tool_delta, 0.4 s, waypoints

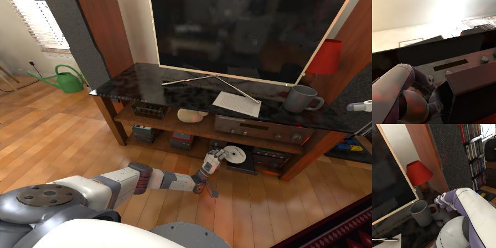R 404 152 246, -30 51 81, 91 -12 41, 96, tips 15 -12 123, 21 106 124, 4 106 125, -13 107 122, -28 104 102. L 209 593 407, 74 1 67, -1 100 0, 0, tips 15 -41 124, 23 -53 125, 7 -52 125, -10 -43 56, -22 -42 51. Base. Head 24 43. Camera 794, 0 68 73, 100 0 0

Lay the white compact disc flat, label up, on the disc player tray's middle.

L502516501500500500500t501485494i500506498m499508496r500501500l500500500 B500500500 E500500
